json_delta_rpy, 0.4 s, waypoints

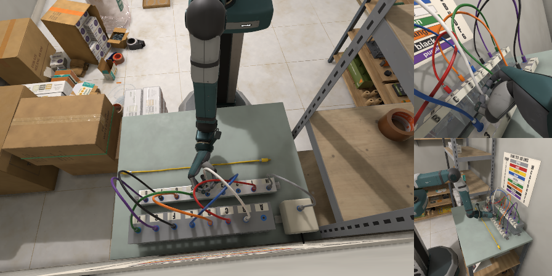R 715 -22 75, 80 52 -29, 55 -84 0, 0, tips 18 37 106, 20 53 108, 6 45 63. Base. Camera 884 -10 827, -44 -3 -90, -1 100 -3

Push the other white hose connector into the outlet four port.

{"arm": {"position": {"x": 3.9, "y": -1.9, "z": -0.7}, "rotation": {"roll": -0.1, "pitch": 0.0, "yaw": -0.1}, "thumb": {"thumb_x": 1.3, "thumb_y": 11.9, "thumb_z": -6.2}, "index": {"index_x": 1.3, "index_y": -11.9, "index_z": -7.2}, "middle": {"middle_x": 0.0, "middle_y": 0.0, "middle_z": -0.1}}, "base": {"forward": -0.1, "left": 0.0, "turn_left": 0.0}}
